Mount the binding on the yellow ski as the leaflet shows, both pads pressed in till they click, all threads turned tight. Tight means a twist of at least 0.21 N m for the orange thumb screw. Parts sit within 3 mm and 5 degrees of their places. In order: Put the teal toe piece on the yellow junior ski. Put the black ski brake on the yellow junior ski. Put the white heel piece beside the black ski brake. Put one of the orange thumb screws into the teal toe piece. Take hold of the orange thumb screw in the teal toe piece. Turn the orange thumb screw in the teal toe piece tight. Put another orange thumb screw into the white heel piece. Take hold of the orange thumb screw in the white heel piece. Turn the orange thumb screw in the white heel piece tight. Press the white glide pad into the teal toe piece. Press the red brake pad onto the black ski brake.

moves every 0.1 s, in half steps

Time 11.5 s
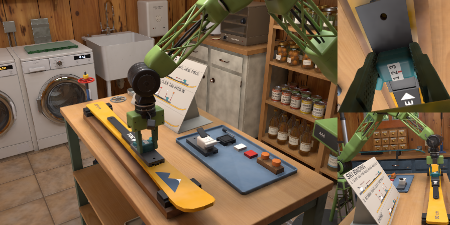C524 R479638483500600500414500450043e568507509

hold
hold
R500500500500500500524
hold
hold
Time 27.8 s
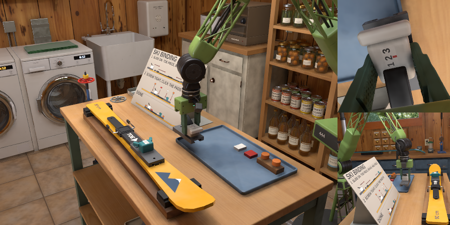C524 R514640521500600500413500450043e587487529

R407468544
R405472545
R405476549
R406478551
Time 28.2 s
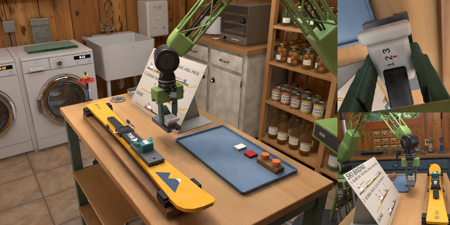C524 R496635530501600500413500450043e580492535

R408480550
R408482550
R406486553
R408488552
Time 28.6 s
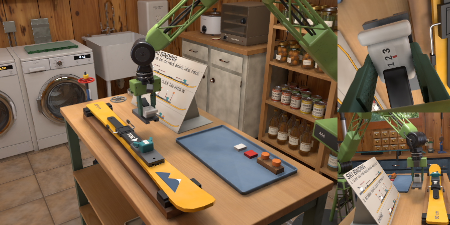C524 R473630543501600500413500450043e569501542

R408488554
R408490556
R408494556
R408496556
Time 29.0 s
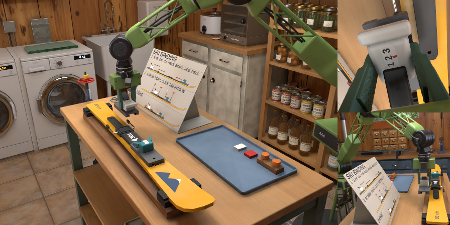C524 R452628555501600500413500450043e558513549

R408500556500498502500
R411506558
R418516553
R429522546
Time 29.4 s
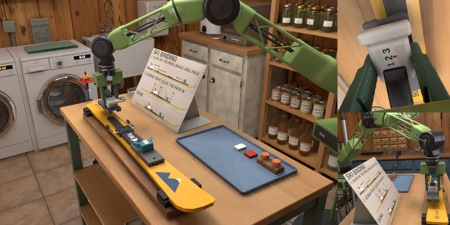C524 R434630567500600500414500450043e545531556

R450526533
R472522518
R489512506
hold
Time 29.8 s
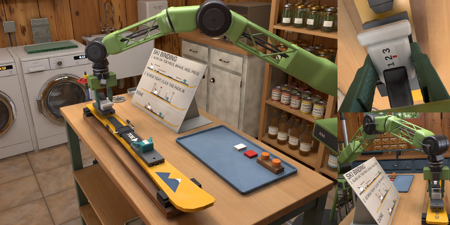C524 R428634570500600500414500450043e539541559

hold
hold
R500510500
R500518500500502500500
R503518496
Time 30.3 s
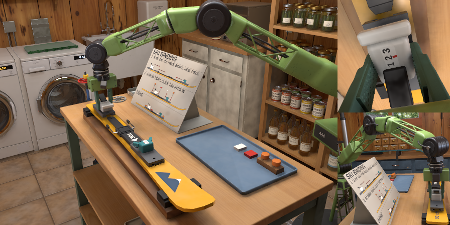C524 R428637570500600500413500450043e539542559

R509508489
R510500485
R512500480
R515500474
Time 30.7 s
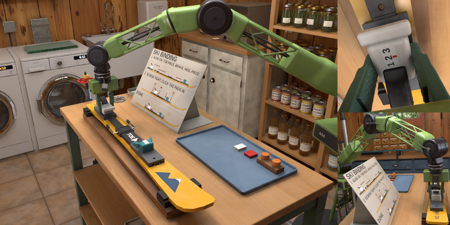C524 R430638567500600500413500450043e540540557

R518498467
R521498463
R523498461
R528498452
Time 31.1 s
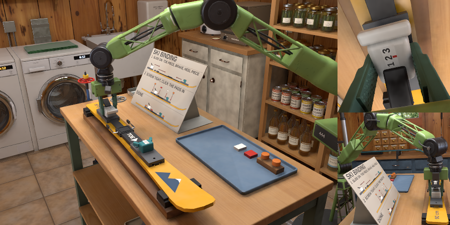C524 R434638561500600500413500450043e543534552

R531498444
R533498441
R533498443
R528498452
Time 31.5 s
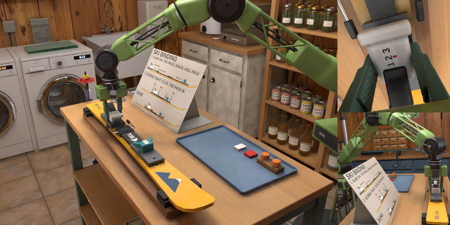C524 R442638547500600500413500450043e547527545

R521498463
R515498474
R510498483
R505498491
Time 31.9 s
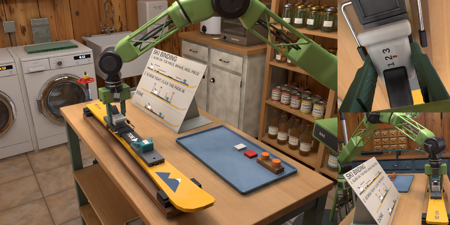C524 R445638541500600500413500450043e550524542

hold
hold
R502500498500500498513
hold
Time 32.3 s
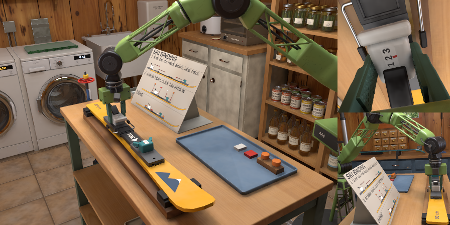C524 R446638541500600500413500450046e549524541

hold
hold
R500490502
R500470502
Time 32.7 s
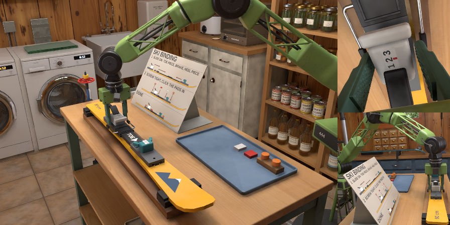C524 R446637540500600500413500450056e550524541

R498446502
R498430500
R507432495500498500500
R527446488500494500500
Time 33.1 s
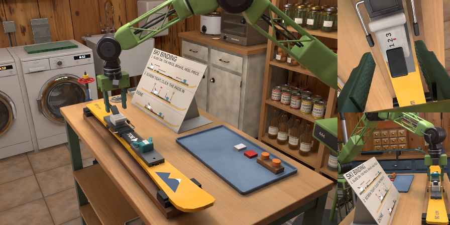C524 R446624540500600500414500450056e554518541

R550466477500484500500
R570484467500472500500
R581494459500464500500
R581500459500462500500
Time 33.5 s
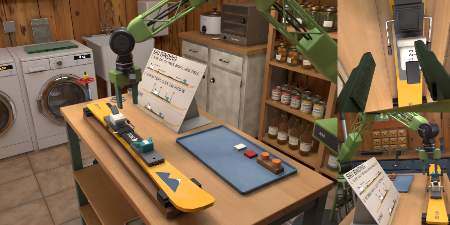C524 R458619535500600500422500437056e565506538

R580506461500464498500
R580508463500464498500
R580510463500462500500
R578510464500462500500
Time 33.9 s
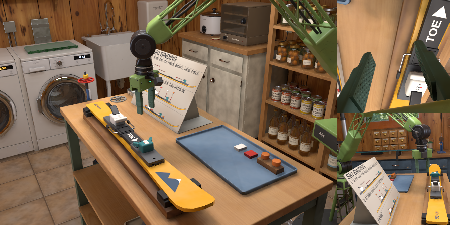C524 R478621525499600500446500416056e575496533

R578510464500462498500
R578512464500462498500
R576512466500464498500
R576512466500464498500
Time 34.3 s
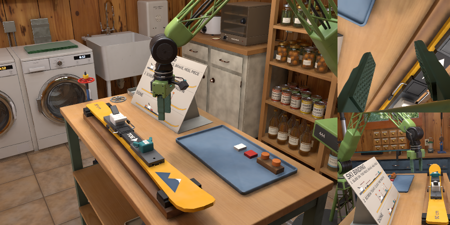C524 R495624518500600500472500404056e585488529

R576512464500462500500
R578512466500462500500
R578512464500464498500
R576512466500464498500
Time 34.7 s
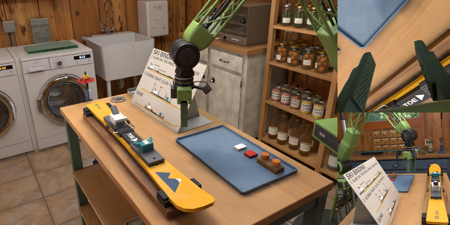C524 R512627510500600500501500400056e594483525

R576512466500462500500
R578512466500462500500
R578514466500464498500
R578512466500464498500
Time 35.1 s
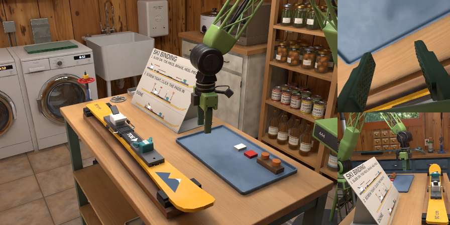C524 R529629502499600500529500404056e602478520

R578514466500462498500
R578512466500462500500
R580512465500464500500
R580514465500464498500
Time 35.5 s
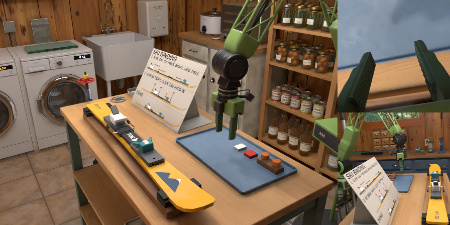C524 R546632495499600500555501416056e610474516

R580516465500462498500
R582516465500462498500
R584516465500464498500
R586520463500464500500
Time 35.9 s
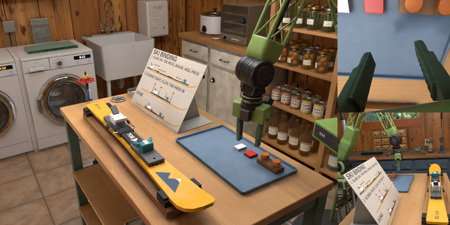C524 R564636487500600500576500435056e616472510

R584524465500464500500
R580526467500468498500
R563528474498478498500
R544524482498488500500
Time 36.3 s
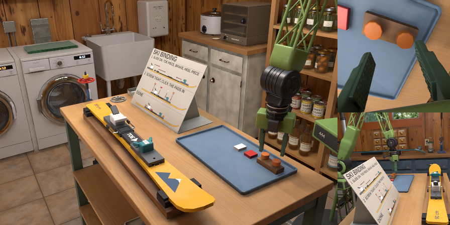C524 R581642480500600500589500455056e620472503

R523518493
R508508497500498498500
hold
R500500500
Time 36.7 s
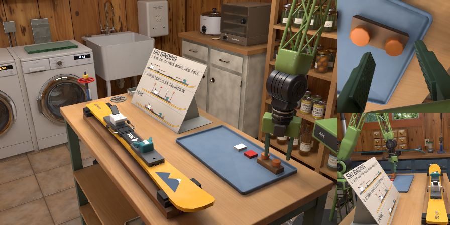C524 R584644479500600500590500457056e620473500

hold
R500510500500500500482
R500526500
R500536500500498500500
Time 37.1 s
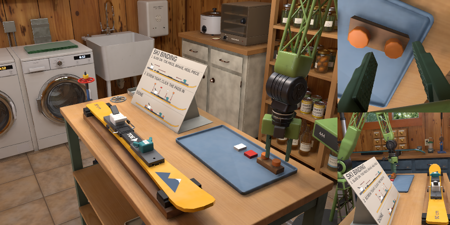C524 R584646479500600500590500457050e617474499

R500532500
R500522500
hold
R500502500
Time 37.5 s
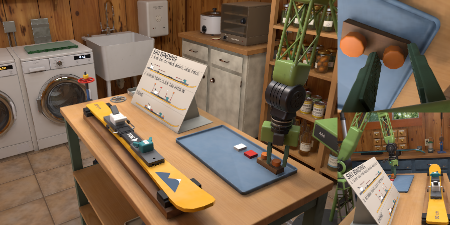C524 R584652479500600500591500458038e613477496

hold
hold
R500500500500500500461
hold
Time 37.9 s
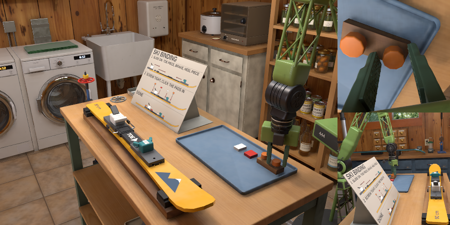C524 R584652479500600500591500458038e613478496

hold
hold
hold
hold
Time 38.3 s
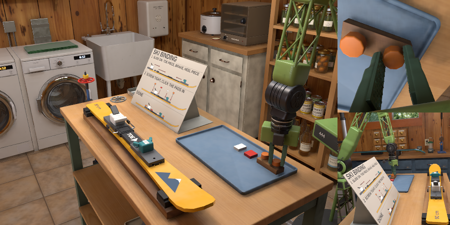C524 R584652479500600500591500458026e612478496

R500490500
R500474500
R494460499500496500500
R480456499500488500500
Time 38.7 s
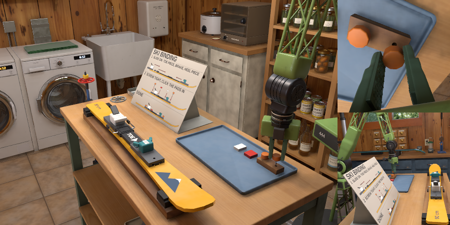C524 R583645479500600500592500460026e617474499

R455460498500474500500
R425468496500454500500
R404478494500438500500
R397484495500432500500
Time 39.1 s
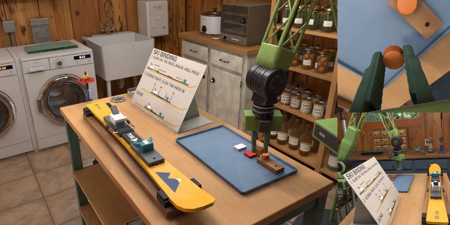C524 R566639478501600500600499497026e616474503

R397486495500430502500
R394488494500428502500
R394490494500428502500
R392488494500428502500
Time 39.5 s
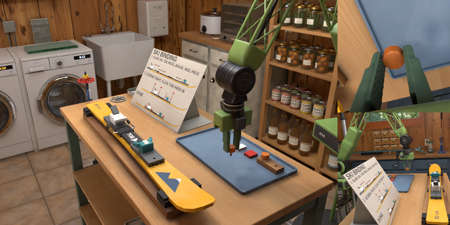C524 R546636477501600500590499543026e606479504

R390486494500426502500
R388484494500428502500
R391486496498430500500
R390484494498430500500
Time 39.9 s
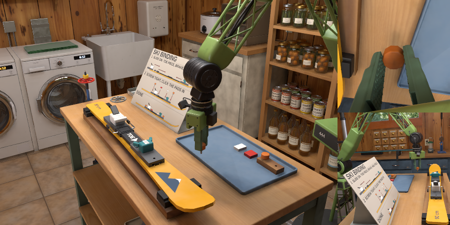C524 R519633475501600500548500588026e595486505

R390486494500432502500
R390486494500434502500
R392492494500440502500
R402502495500450502500
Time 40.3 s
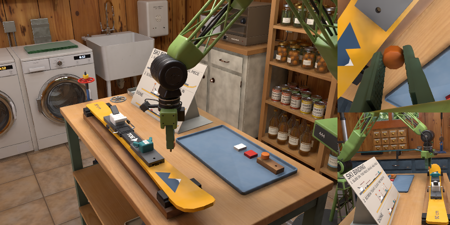C524 R495630474501600500503500600026e583495504

R421508494500462502500
R445514495498478502500
R467516498498492500500
R486508500500498500500
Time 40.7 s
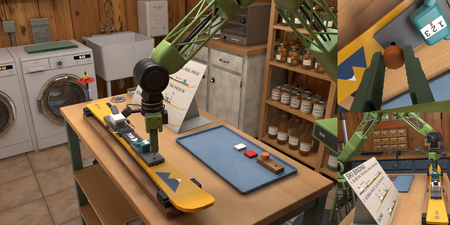C524 R485632473500600500488500599026e574503504

hold
R502498500
hold
R500504498
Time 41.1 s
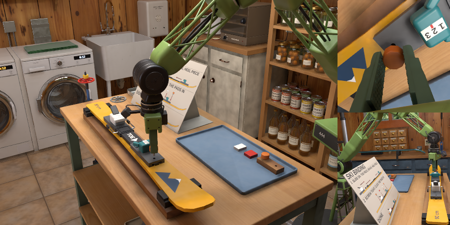C524 R484633473500600500488500599026e574503503

R502508498
R500514498
R500516500
R500516500
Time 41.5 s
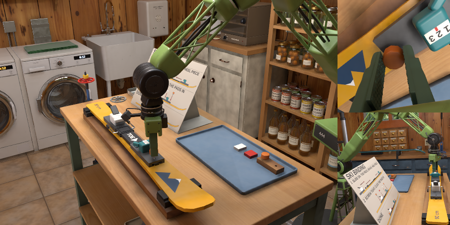C524 R484636473500600500488500599026e573504503

R502514500
R500512500
R500506500
hold
hold
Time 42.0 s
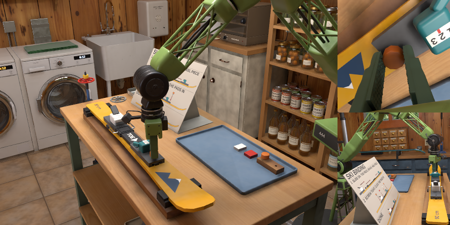C524 R484638473500600500488500599026e572505503

R500502500500532500500
R500502500500566500500
R500502500500576500500
R500502500500576500500
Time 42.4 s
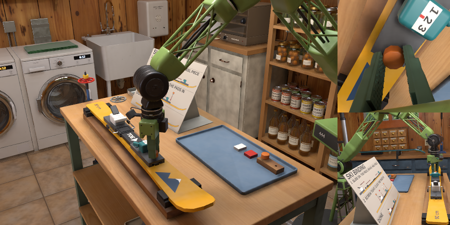C524 R484638473500600500533500594026e572505503

R500502498500578500500
R500502498500578500500
R500502500500576500500
R500502500500576500500
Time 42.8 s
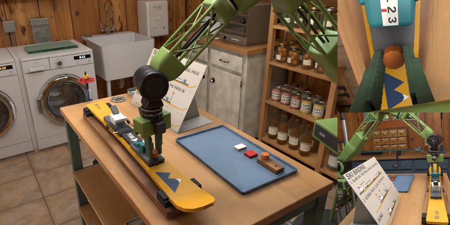C524 R484638473500600500580500560026e572505503

R500502500500576500500
R500502498500576500500
R500502498500578500500
R500502498500578500500
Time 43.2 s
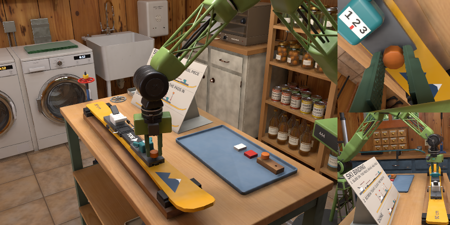C524 R484638473500600500600500505026e572505503

R500502500500576500500
R500502500500576500500
R500502498500576500500
R500502498500576500500
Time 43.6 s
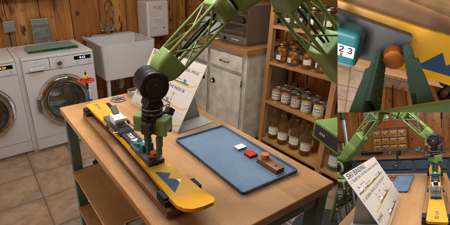C524 R485638473500600500586500449026e572505503

R500502498500578500500
R500502500500578500500
R500502500500576500500
R500502498500576500500
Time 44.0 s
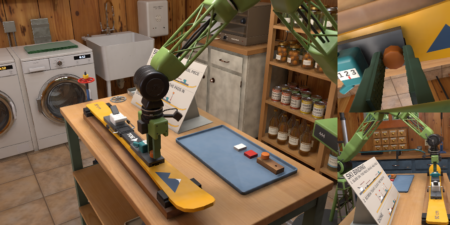C524 R485638473500600500544500410026e572505503

R500502498500576500500
R500502498500576500500
R500502500500578500500
R500502500500578500500
